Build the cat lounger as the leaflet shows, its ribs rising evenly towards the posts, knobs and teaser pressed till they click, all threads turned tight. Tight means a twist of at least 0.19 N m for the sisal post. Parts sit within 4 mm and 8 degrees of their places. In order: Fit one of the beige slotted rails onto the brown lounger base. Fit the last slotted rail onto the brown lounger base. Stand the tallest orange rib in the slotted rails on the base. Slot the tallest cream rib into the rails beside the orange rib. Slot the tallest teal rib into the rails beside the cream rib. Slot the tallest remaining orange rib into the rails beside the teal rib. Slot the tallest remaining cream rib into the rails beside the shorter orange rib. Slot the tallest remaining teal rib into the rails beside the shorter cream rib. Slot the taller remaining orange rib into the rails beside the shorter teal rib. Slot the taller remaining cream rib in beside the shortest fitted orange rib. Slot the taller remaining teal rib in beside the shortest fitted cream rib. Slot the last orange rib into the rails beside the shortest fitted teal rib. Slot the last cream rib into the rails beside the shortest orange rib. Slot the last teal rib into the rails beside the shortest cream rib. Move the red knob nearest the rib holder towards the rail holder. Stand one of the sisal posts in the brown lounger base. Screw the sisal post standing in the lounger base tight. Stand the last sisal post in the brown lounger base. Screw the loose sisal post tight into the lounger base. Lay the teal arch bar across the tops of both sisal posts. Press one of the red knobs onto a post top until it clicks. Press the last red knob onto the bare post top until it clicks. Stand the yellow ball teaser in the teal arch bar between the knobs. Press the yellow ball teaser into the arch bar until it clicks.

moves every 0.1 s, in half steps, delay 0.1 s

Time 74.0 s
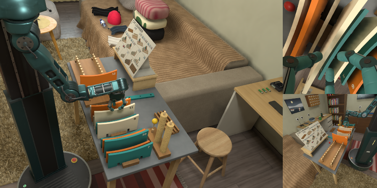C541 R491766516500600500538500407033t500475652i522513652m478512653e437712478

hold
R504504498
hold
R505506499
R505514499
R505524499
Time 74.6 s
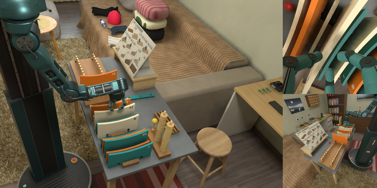C541 R491766516500600500538500407033t500475652i522513652m478512653e437712478

R505532499500498500500
R505536499
R504534498
R501528498
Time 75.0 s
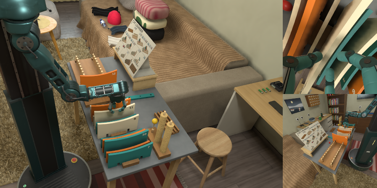C541 R491771516500600500538500408033t500475652i522513652m478512653e438712478

R503518499
hold
hold
Rt500503500i498499500m503498500
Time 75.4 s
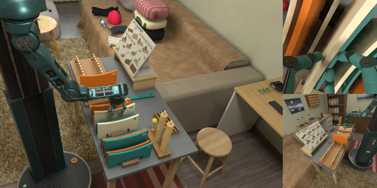C541 R491775516500600500539500408033t500475652i522513652m478512653e438712478

Rt500505500i496498500m505497500
Rt500505500i496497500
Rt500505500i496497500m505497500
Rt500505500i496497500m505497500
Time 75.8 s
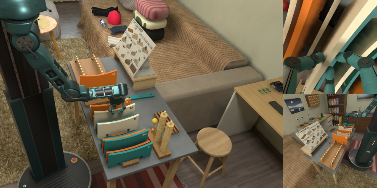C541 R491775516500600500538500408024t500480652i518510653m483510653e438712478

Rt500505500i495497500m505497500
Rt500500499i495497500m501499500
Rt500499499i495497499
Ri494497499m500500499
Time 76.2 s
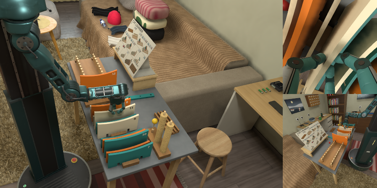C541 R491775516500600500538500408017t500481653i514508653m486508653e438712478

Ri495497499
Ri495497500
Rt500501500i495497500
Ri494497499
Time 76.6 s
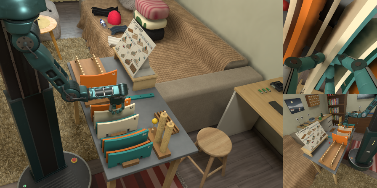C541 R491775516500600500538500408015t500480653i510506653m486508652e438712478

Rt500504498i494496496m505497498
Rt500513494i485491489m515492492
Rt500520490i477487482m523487485
Rt500522488i475486480m520488485
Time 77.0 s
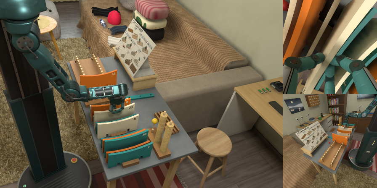C541 R491775516500600500538500408007t500480652i506503652m493504649e438712478

Rt500523488i477486481
hold
Ri477487482
hold
R504500498
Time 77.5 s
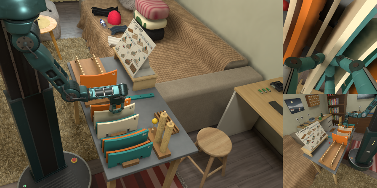C541 R491775516500600500538500408005t500481652i505503651m494503648e438712478

R504486498
R504470498
R501456498
R503446499
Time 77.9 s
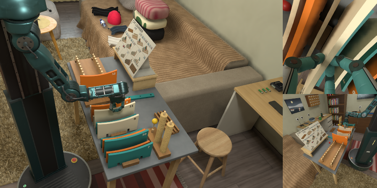C541 R492771516500600500538500408005t500481652i505503651m494503648e438712478

R505434503
R511424509
R519414523502500501500
R528410540
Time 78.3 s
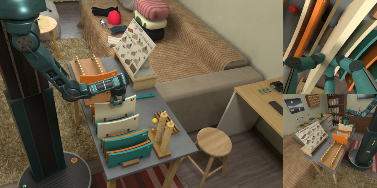C541 R492756517500600500538500408005t500480652i505503651m494503648e439711478

R532412556502500501500
R531420565503500499500
R525426575
R518432585505500499500
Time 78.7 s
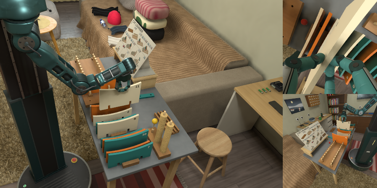C541 R498738529501600502538501408005t500480652i505503651m494503648e448705485

R506442592i478486483
R494450594504500498500
R478458594504498498500
R465464595504498498500
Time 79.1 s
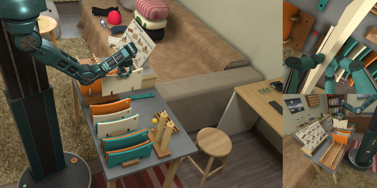C541 R498726549502600504538503408005t500480652i505503651m494503648e454697495

R453472593
R445476590501498498500
R438482589501498498500i479486483
R437486588i479486483
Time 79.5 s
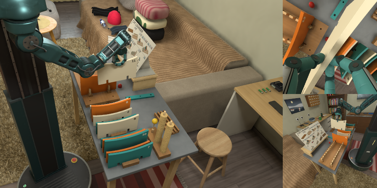C541 R488721568503600504540503408005t500481652i505503651m494503648e451694506

R435492587i479486483
R434498584i479486483
R434506582502500501500i479486483
R432518576501500503500i479486483
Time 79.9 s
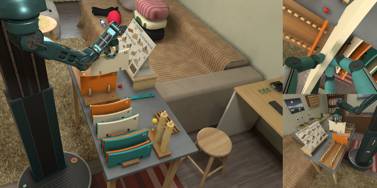C541 R474720587503600504540503408005t500481652i505503651m494503648e445691516

R435538564500500504500t500523488i479486483
R440558546498500503500i479486483
R448582521i479486483
R458596501499500502500i479486483
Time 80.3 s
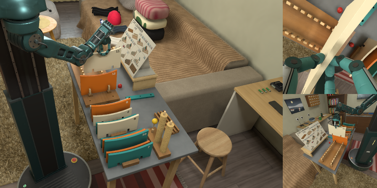C541 R461729600501600503540502408005t500481652i505503651m494503648e438689523

R471600486496500502500i479486483
R481592482i479486483
R489574484i479486483
R494550490i479486484
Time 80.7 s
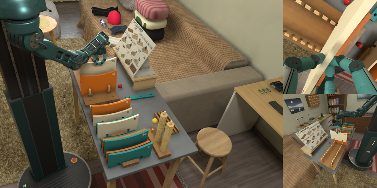C541 R455749598499600500540500408005t500481652i505503651m494503648e433695521

R500524493i479486484
Ri479486484
Ri479486484
Ri479486484
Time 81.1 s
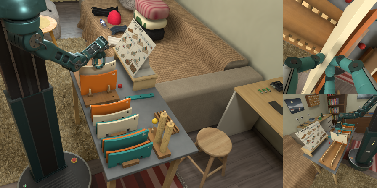C541 R454754598500600501540501408005t500481652i505503651m494503648e432696519

Ri479486484
Ri480486484
R500498496i480486483
R499496495i480486483
Ri480486484
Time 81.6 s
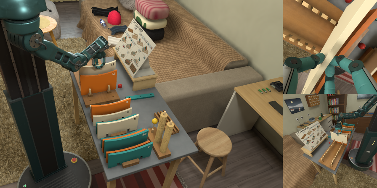C541 R454753597500600501540501408005t500481652i505503651m494503648e432696519

Ri480486484
Ri480486484
Ri480486484
R502502497i480486484
R503508495503500499500i480486484
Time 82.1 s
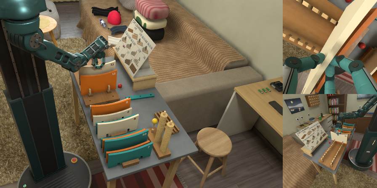C541 R454753597500600501540501408005t500481652i505503651m494503648e432697519

R501514494i480486484
R500518493502502501500i480485484
R500522496i480485484
R502530497i480485484
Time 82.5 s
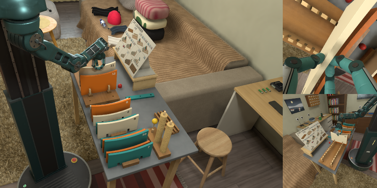C541 R454756597500600502539502408005t500481652i505503651m494503648e431697518

R502534497t500523487i480485484
R500530496i480485484
R500528496i480485484
R500530496i480485484
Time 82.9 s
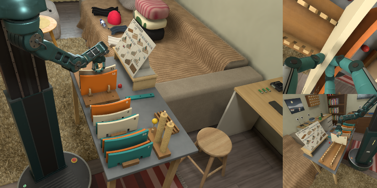C541 R454763597500600502539502408005t500481652i505503652m494503648e432697519

R500530493i480485484
R500524493i480485484
R501514494i481485484
Ri481485484
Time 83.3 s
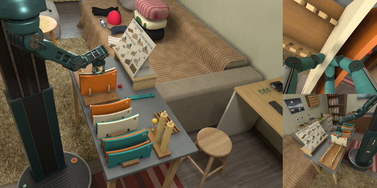C541 R454769597500600502539502408005t500481652i505503652m494503648e432696520

R501500494i481485484
Ri481485484
Ri481485484
R500502496t500512495i490492493m509494494
Rt500499500i499500500m501500500
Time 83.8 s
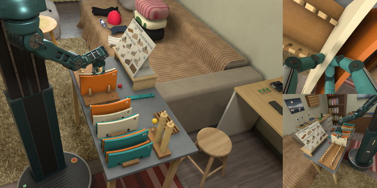C541 R454769597500600502539502408005t500481652i505503652m494503648e433695520

Ri501500500m499500500
Rt500499500i501501500m499501500
Rt500499499i502501499m498501499
Rt500498500m498501500
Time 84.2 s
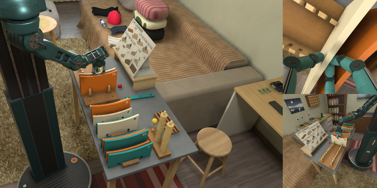C541 R454770597500600502539502408010t500478653i507504652m492504649e433695520

Ri502501500m497502500
Rt500499500i502501500
R499496495t500500499
R498492499t500502499
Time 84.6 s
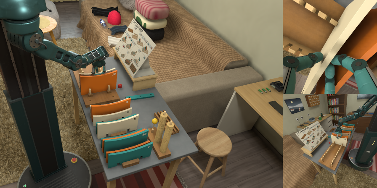C541 R454770597500600502539502408014t500476652i509505651m490506648e433695521

R497480501t500503500
R499460502t500504500
R504446493t500498501i508505501m493504502
R510436483i512507501m491505503
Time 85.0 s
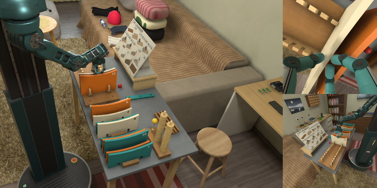C541 R454764598500600502539502408013t500479652i510506652m489506649e432696520

R524442463t500496501m491505503
R542452441499502497500t500498500
R557470420m497502501
R564486407498504499500
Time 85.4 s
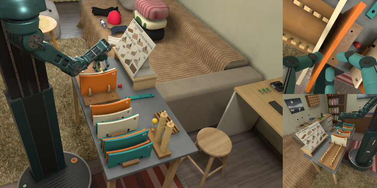C541 R460752589501600502538502408032t500475653i521512652m480512652e432700514

R567498402498504499500
R566506400498504496500
R561512399498502496500
R560516398498502496500
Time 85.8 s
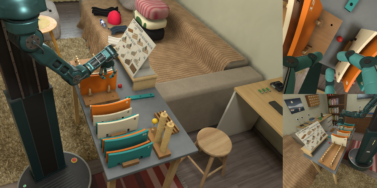C541 R473752569503600502536501407033t500475652i522513653m479512652e435706503

R559520400496502495500
R559524400496504495500
R556530401496504495500
R554534400
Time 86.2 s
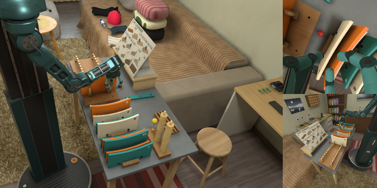C541 R485755549506600500534498406033t500475652i522513653m479512652e437709493

R553534399497500498500
R548532398
R546530395497500501500
R540526392498498503500
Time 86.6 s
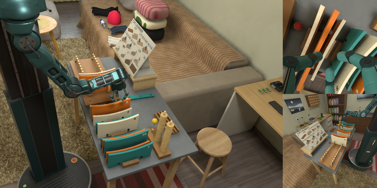C541 R495762528507600499534497406033t500475652i522513653m479512652e439710484

R539520391498498503500
R537518390498498503500
R535514389498498503500
R534512388500498504500
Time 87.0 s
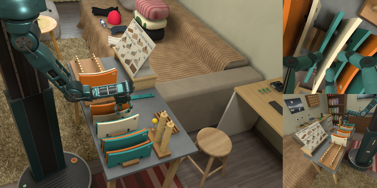C541 R502765506505600499535497406033t500475652i522513653m479512652e443710476

R532512386500498504500
R533510385500496504500
R533510389
R532512394501498503500
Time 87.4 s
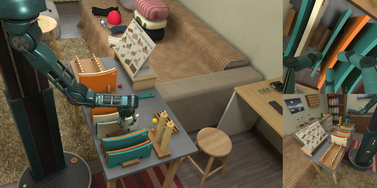C541 R508766483502600500537499407033t500475652i522513653m479512652e449706467

R527514411500498504500
R522514434
R518512462
R512510484
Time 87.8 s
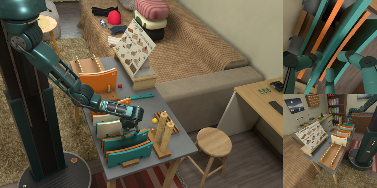C541 R511768466500600500538500408033t500475652i522513653m479512652e457700458

hold
hold
hold
hold
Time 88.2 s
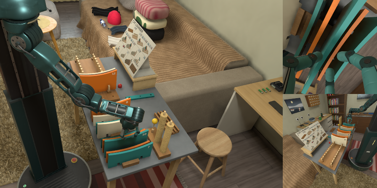C541 R512768466500600499538499408033t500475652i522513653m479512652e458699457

R508508498
R509510501
hold
R508508498
hold
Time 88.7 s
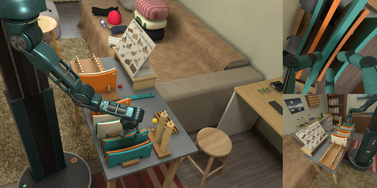C541 R512768466500600499538499408033t500475652i522513653m479512652e458699458

hold
R509520496502500501500
R510532494
R512538495
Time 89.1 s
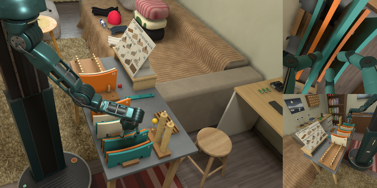C541 R512770466500600500538500408033t500475652i522513653m479512652e458698458

R511540497
R511538497
R511534497
R514524496
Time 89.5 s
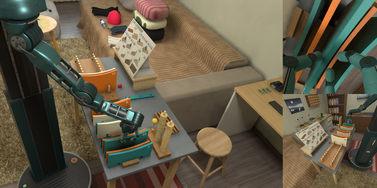C541 R512776466500600500538500408033t500475652i522513653m479512652e461696457

hold
hold
Rt500503500i497499500m502499500
Rt500505500i496497500m504498500
Rt500505500
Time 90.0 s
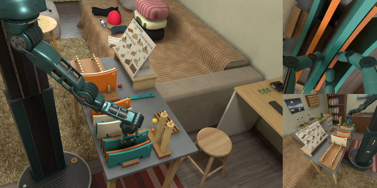C541 R512777466500600500538500408030t500477652i521512653m480512652e462694457

Rt500505500i495497500m504498500
Rt500505500i495497500m504498500
Rt500505500i495497500m504498500
Rt500500499i498499500m504498500
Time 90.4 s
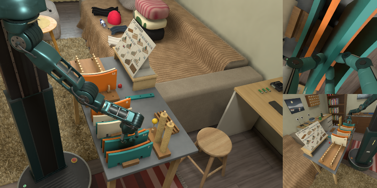C541 R512777466500600500538500408019t500482653i515509653m484509652e462694457

Rt500499500i500500499m504497500
Rm505497499
Rt500501500m505497500
Rm505497499
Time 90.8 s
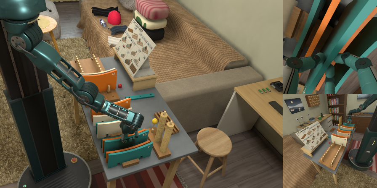C541 R512777466500600500538500408017t500481653i515509652m488507653e462695457

Rm505497499
Rm506497499
Rm506497499
Rm506496499
Rt500510496i491495496m511494493
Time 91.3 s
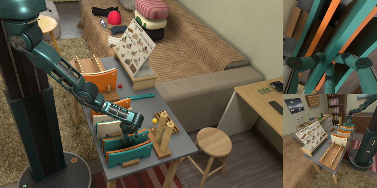C541 R512777466500600500538500408015t500480653i515509652m491505654e462695457

Rt500518491i482489489m520489485
Rt500525487i476486484m526485478
Ri483490488m524486480
Rt500524487i486492490
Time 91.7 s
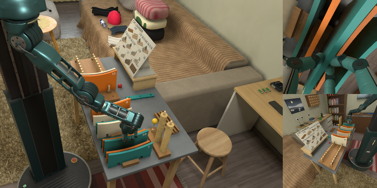C541 R512777466500600500538500408005t500481653i506504648m494503652e462695457

Rm523486481
Ri487492491
Rm522486482
Ri487492491m522486482
Ri487492491m522485482
Ri487492491m522485482
R516510496i487492491m522485482
Ri487492491m522485482
Ri487492491m521484482
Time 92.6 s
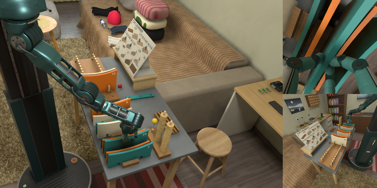C541 R512777466500600500538500408005t500481653i506504648m494503652e463694457

Ri487492491m521484481
Ri488492491m521484481
R514502496t500525486i488491491m521484482
R512486495i488491491m521484482
R511470497i488491491m520483482
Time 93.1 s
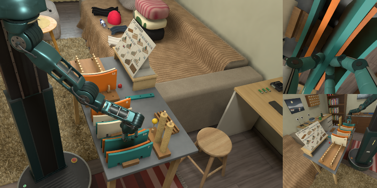C541 R512776466500600500538500408005t500481653i506504648m494503651e463694457

R506460497t499525486i488491491m520483482
R511460497t499525486i488491492m520483482
R515466497502502501500t500524487i484491488m523486481
R528468500502506501500
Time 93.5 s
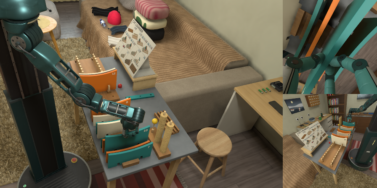C541 R512767466500600500538500408005t500481653i506504648m494503651e459698457

R540462503503512502500
R548456505503516502500
R549454503502518504500
R546452504502520504500
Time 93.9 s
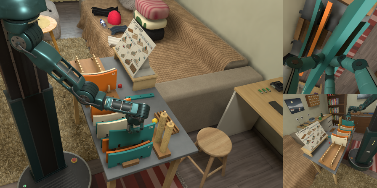C541 R519758467499600502530502405005t500481653i506504648m495503651e463694457

R544450505503520502500
R538450511503522502500
R533448515501524503500
R516450524501526503500
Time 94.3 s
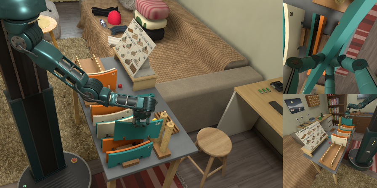C541 R526747469497600504515504401005t500481653i506504648m495503651e468689456

R493458531499524502500
R464472546497520501500
R442482559494514499500
R431490571493508496500
